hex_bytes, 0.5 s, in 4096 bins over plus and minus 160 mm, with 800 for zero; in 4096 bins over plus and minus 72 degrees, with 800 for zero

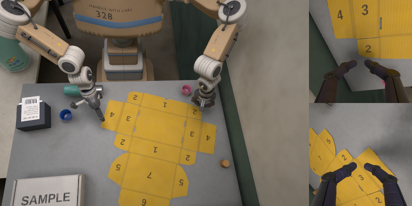R -155 859 248, 21 90 -38, -44 43 79, 15, tips 0 -16 146, 0 15 146. L 322 862 323, 22 97 -6, -94 22 27, 16, tips 0 17 146, 0 -16 146. Base. Camera 960, 9 93 35, 99 -10 0

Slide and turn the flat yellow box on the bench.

7FA8027FA800800800E158008008008008008007FD7FF800800800800DF8800800800800800800AEC8A584B
